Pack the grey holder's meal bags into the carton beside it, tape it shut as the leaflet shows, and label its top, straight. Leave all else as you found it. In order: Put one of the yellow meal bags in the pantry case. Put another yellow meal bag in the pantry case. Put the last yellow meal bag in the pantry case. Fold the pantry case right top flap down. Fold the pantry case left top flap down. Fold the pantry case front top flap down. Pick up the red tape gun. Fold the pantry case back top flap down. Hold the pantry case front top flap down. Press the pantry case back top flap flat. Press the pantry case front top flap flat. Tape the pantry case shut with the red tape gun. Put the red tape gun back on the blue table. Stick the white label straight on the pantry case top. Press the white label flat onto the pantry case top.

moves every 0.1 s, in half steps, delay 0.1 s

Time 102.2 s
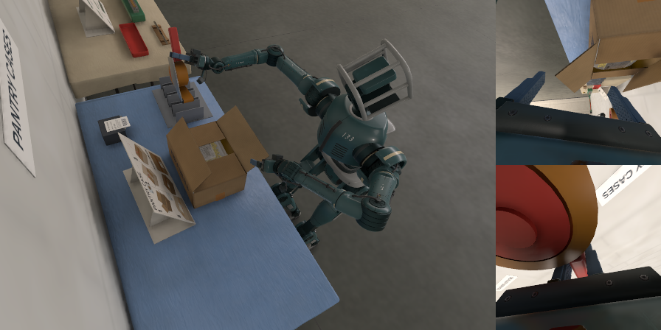C554 R438691525415462465550457425022e554711573 L543746435466566567406475478110e614688349

R503550517524510501500
R500578508508504500500
R500594500
R500592498500500500500
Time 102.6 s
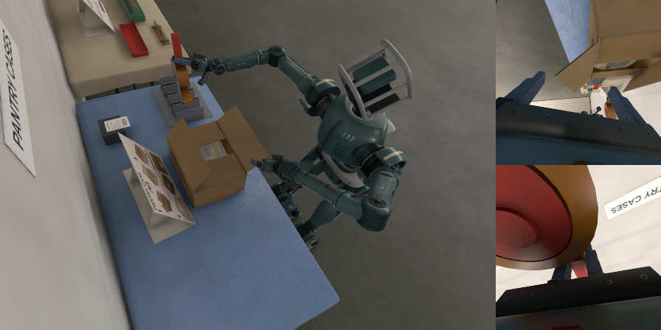C554 R438702529412467466544473414022e557713575 L543746435466566567406475478110e614688349

R500558498
R500518500502500500500
R500498498
hold
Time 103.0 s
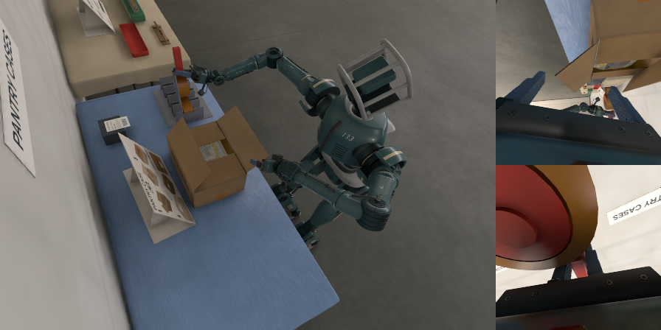C554 R438715529412467466544474414022e555714574 L543746435466566567406475478110e614688349

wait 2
R502496498
hold
R500496498
hold
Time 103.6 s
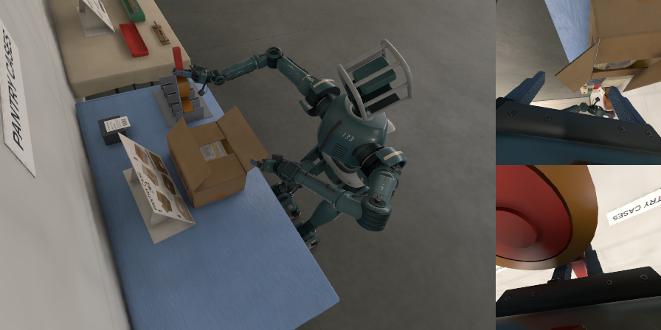C554 R438715528412467465544474414022e555714574 L543746435466566567406475478110e614688349

hold
hold
L490538519
L479574537
L474578552
